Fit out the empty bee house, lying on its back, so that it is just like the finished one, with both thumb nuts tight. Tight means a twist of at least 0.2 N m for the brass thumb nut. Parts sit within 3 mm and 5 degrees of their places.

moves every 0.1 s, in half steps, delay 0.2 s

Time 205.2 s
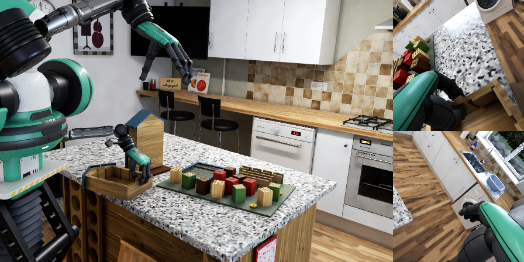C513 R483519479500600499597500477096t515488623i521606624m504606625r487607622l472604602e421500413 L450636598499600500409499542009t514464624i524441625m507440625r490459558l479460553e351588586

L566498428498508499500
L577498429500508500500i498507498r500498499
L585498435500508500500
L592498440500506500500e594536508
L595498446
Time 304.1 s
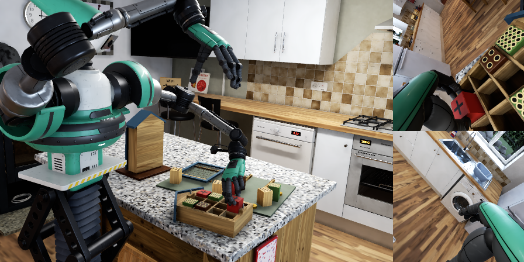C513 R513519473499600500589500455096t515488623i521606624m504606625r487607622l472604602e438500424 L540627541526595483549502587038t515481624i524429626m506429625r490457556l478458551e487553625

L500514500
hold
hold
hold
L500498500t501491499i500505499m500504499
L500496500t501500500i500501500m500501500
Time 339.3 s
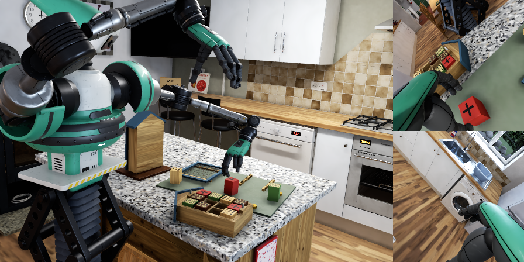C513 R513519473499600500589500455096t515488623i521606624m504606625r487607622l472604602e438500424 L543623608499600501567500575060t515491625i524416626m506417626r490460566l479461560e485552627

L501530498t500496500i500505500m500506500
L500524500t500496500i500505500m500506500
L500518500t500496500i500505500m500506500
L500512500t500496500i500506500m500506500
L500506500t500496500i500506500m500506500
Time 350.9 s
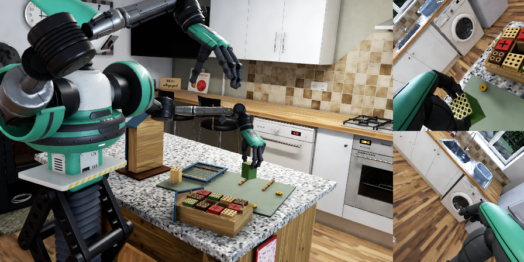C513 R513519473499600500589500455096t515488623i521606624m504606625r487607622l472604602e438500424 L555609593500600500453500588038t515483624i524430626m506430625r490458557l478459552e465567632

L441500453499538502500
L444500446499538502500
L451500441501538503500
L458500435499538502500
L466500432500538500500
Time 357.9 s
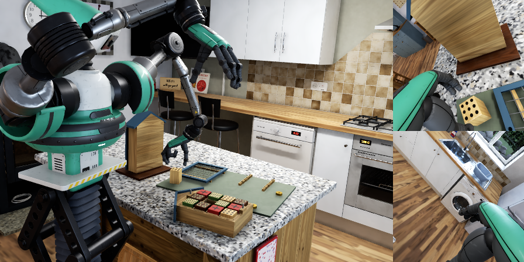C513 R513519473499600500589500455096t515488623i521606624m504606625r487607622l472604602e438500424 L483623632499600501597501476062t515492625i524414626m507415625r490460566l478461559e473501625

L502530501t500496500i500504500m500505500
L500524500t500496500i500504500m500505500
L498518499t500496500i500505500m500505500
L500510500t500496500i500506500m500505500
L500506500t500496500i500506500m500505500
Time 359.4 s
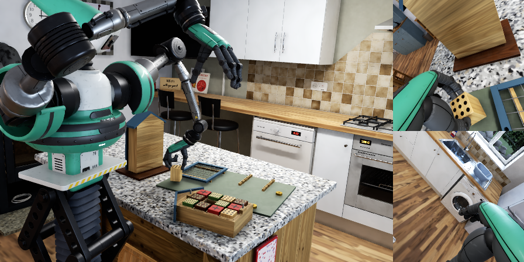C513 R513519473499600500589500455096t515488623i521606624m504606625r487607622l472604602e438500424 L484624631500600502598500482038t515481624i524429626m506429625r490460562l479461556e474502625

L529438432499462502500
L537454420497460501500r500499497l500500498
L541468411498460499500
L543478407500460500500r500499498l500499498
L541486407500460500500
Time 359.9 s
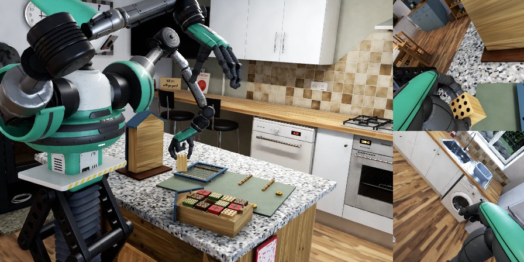C513 R513519473499600500589500455096t515488623i521606624m504606625r487607622l472604602e438500424 L492610613500600502599500515038t515482624i524429626m506429625r490460558l479461553e469496624

L541492407497460501500
L542496405498460499500r500499499l500499499
L544498406498460499500
L544500406498460499500
L542500405498460499500r500499499l500499499
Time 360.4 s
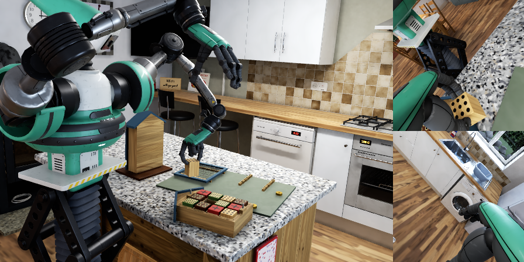C513 R513519473499600500589500455096t515488623i521606624m504606625r487607622l472604602e438500424 L503608588499600502587500549038t515482624i524429626m506429625r490458557l478459552e475503626

L543500403498460499500
L543502403498460499500
L543508407498460499500
L539516415498462499500
L529528436499468497500
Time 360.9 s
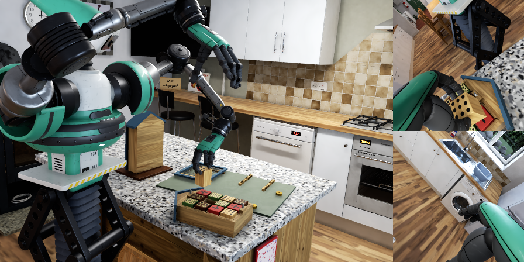C513 R513519473499600500589500455096t515488623i521606624m504606625r487607622l472604602e438500424 L514608564499600502565500576038t515482624i524429626m506429625r490458556l478458551e483515626

L519536460499476497500
L510526480496486498500
hold
L501502498
hold
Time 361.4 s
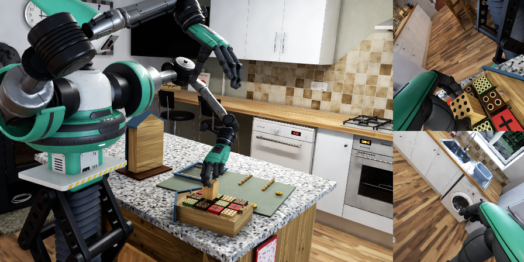C513 R513519473499600500589500455096t515488623i521606624m504606625r487607622l472604602e438500424 L518614554499600501550500587038t515482624i524429626m506429625r490458556l478458551e486524627

hold
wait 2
L499502497
L496506494499502497500
L497512496
L498516499
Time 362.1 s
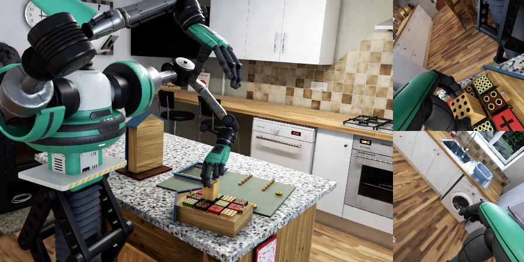C513 R513519473499600500589500455096t515488623i521606624m504606625r487607622l472604602e438500424 L518615554499600500550500587038t515482624i524429626m506429625r490458556l478458551e487525627

L500518500
L500518500
L500522500
L500528500
L500536500
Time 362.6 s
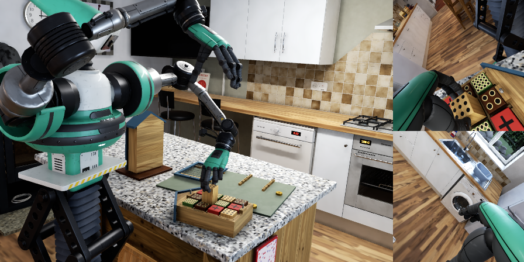C513 R513519473499600500589500455096t515488623i521606624m504606625r487607622l472604602e438500424 L518620553500600500551500586038t515482624i524429626m506429625r490458556l478458551e487530627

L500540500
L500528500
hold
hold
hold
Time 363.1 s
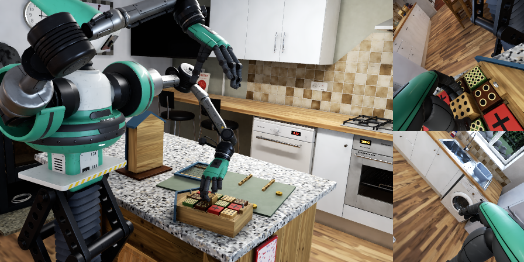C513 R513519473499600500589500455096t515488623i521606624m504606625r487607622l472604602e438500424 L518628553500600500551500586038t515482624i524429626m506429625r490458556l478458551e491530624

hold
L500500500
Lt501491499i499505499m500505499
L500498500t500501500i500501500m500501500
L500496500i500499500m500499500
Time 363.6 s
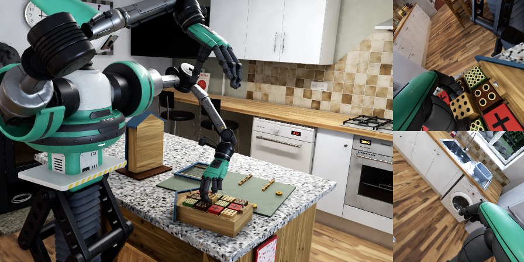C513 R513519473499600500589500455096t515488623i521606624m504606625r487607622l472604602e438500424 L518628553500600500551500586038t515482624i524429626m506429625r490458556l478458551e491530624

L500494500t500501500i500498500m500498500
L500482500t500501500i500497500m500497500
L500464500t500502500i500497500m500497500
L498456499t500506500i500491500m500492500r500500503l501502503
L498460499t500503500i500493500r500501504l500501503e488486507
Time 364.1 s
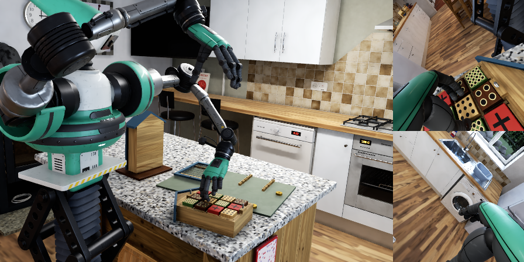C513 R513519473499600500589500455096t515488623i521606624m504606625r487607622l472604602e438500424 L518625553501600500551500586043t515484624i524426626m506426626r490458556l478458551e488531626

L498472499r500502507l501502505e499472497
L500486500r500500504l500501503e502480496
Lr500500504
Ll500500502
hold
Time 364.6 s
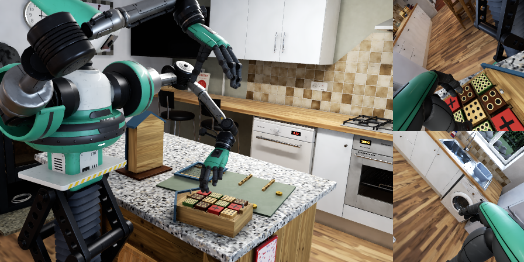C513 R513519473499600500589500455096t515488623i521606624m504606625r487607622l472604602e438500424 L518618553501600500551500586054t515488624i524419626m506419626r490459562l478460556e487528627

L499484502t500495500i500505500m500505500r500501502l501501503
L500458500
L499442497t500495500i500505500m500506500
L498444499t500496500i500505500m500505500
L500462500499500502500t500496500
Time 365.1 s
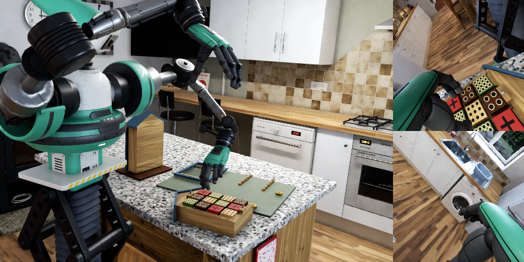C513 R513519473499600500589500455096t515488623i521606624m504606625r487607622l472604602e438500424 L518613553501600500551500586046t515484624i524423626m506423626r490460566l479461559e486522627

L500482500t500499500m500501500
Lt500495499i499504499m500503499r500500499l500499499
Lt500498500i500501500m500500499r499500500l500499500
hold
L499500502i500498500m500499500r500500501l500500501
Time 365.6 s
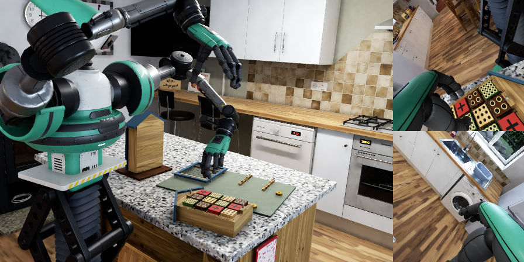C513 R513519473499600500589500455096t515488623i521606624m504606625r487607622l472604602e438500424 L518606553500600499551501586035t515479624i524429625m506429625r490460565l479461559e484518627

L504500506501502498500i500499500
L510502516501506494500
L518504527503510490500e493502505
L524506538504514487500e488506510
L529508550505518485500e488508510
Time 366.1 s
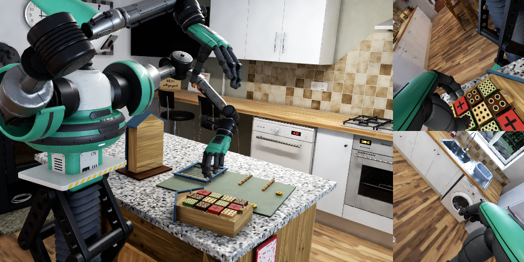C513 R513519473499600500589500455096t515488623i521606624m504606625r487607622l472604602e438500424 L519606556503600500553499585036t515479624i524427626m506428625r490460566l479461560e484518627

L534510563507522481500e486504511
L536512573508524479500e483506512
L537512580510528480500e482510514
L537512589511532481500e482514514
L535512597513536482500e482516514
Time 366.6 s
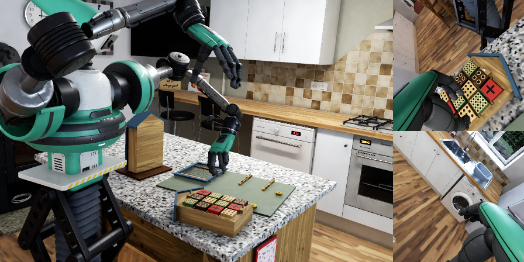C513 R513519473499600500589500455096t515488623i521606624m504606625r487607622l472604602e438500424 L529609572519598503567485573036t515478624i524427626m506428625r490460566l479461560e479520630

L530516602514538485500e482518514
L525516604515542487500e482522514
L520518605515544492500e486522511
L513518606516544494500e488526510
L507518604516544499500e488528510
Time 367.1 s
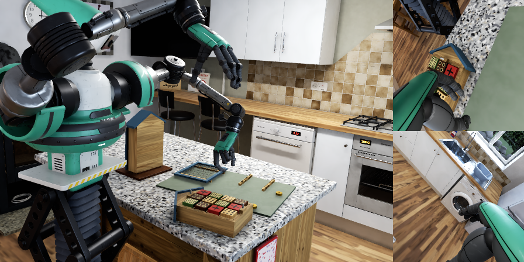C513 R513519473499600500589500455096t515488623i521606624m504606625r487607622l472604602e438500424 L537613598534594504584468543036t515478624i524428626m506428625r490460566l479461560e475525634

L503516599516546503500e492526507
L496518594515546510500e496526505
L492516590514544513500e498526504
L489512581513542515500e498524504
L485510575512540517500e501522503
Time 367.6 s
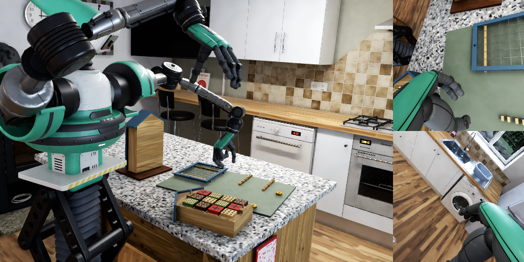C513 R513519473499600500589500455096t515488623i521606624m504606625r487607622l472604602e438500424 L538618624532595501595468502036t515478624i524428626m506428625r490460566l479461560e473532635

L485508568511536519500e504522502
L485504562508532520500e504518500
Re501502498 L485502553507530521500e505516498
L486498547506526521500e506512496
L489496537505522518500e506508496
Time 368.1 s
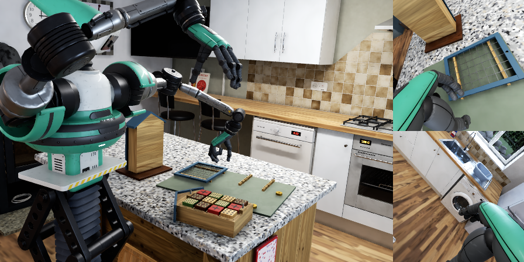C513 R513519473499600500589500455096t515488623i521606624m504606625r487607622l472604602e438501424 L534620643516599500594485468036t515478624i524428626m506428625r490460566l479461560e473537635

Re503504499 L487498531504518515500e504510497
L490496524503514512500e504510497
L496494518503508508500e504504497
Re496494500 L495500511502506505500
L497498505
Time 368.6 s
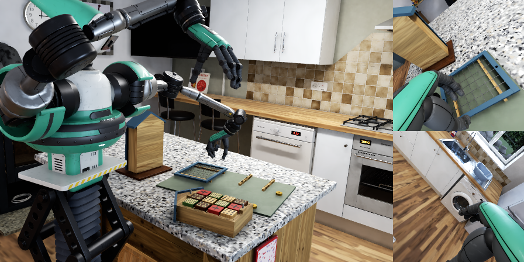C513 R513518473499600500589500455096t515488623i521606624m504606625r487607622l472604602e439501424 L530619651501600501588499452036t515478624i524428626m506428625r490460566l479461560e475539635

hold
hold
hold
L501504498
L501514498
L501534498502500501500
